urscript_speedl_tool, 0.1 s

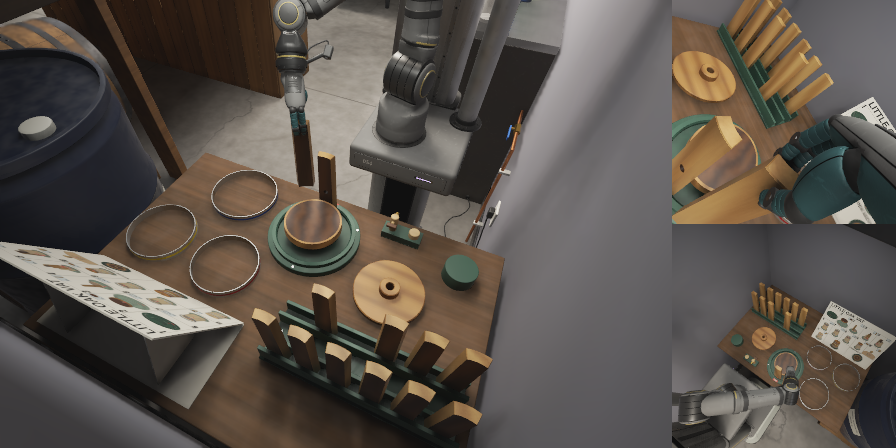R -73 502 682, 1 100 4, -2 4 -100, 12, tips 12 26 104, 21 51 105, 6 52 105. Base. Camera 1557, 1 78 63, 100 -2 0

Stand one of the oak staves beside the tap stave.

speedl(in_tool([0.013, -0.006, -0.002, -0.01, -0.02, -0.03]), a=5)
rq_move(255)
set_thumb([0.000, 0.000, 0.000])
set_index([0.000, 0.000, 0.000])
set_middle([0.000, 0.000, 0.000])
set_base([0.000, 0.000, 0.00])
